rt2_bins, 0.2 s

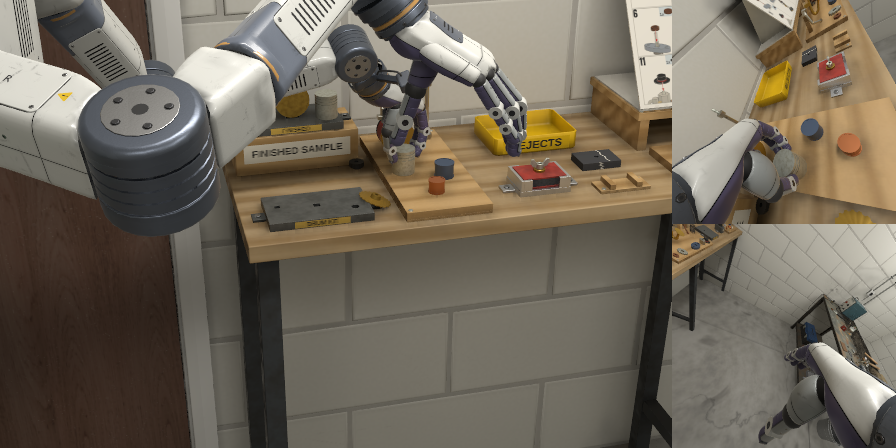R 622 -64 342, 0 0 -100, 100 0 0, 96, tips 15 -12 123, 21 106 124, 4 106 125, -13 107 122, -28 104 102. L 553 560 54, 0 0 -100, -68 -73 0, 33, tips 15 -23 124, 24 -70 125, 6 -70 125, -10 -40 59, -21 -40 53. Base. Camera 594 -1068 757, -9 88 -46, 100 9 -2

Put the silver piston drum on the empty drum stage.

0 128 128 128 128 128 128 0 128 128 128 128 128 128 128 128 128 128 128 128 128 128 128 127 127 138 128 128 130 207 128 128 128 128 128 128 128 128 128 128 127 127 128 128 128 128 128 128
